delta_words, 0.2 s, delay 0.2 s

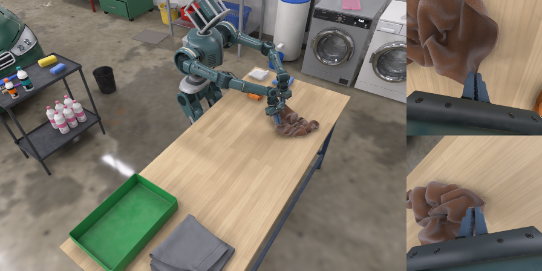R 413 1261 1401, 29 91 -29, -87 12 -49, 6. L 474 1269 1582, 12 99 -9, -68 15 72, 3. Base. Camera 1350, -3 69 72, 100 4 0

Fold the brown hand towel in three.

R left 25 up 27 away 2 tipaway 6 cw 11 open 1 L left 10 up 25 away 3 tipnear 2 ccw 2 tipright 1 close 3 B500500500
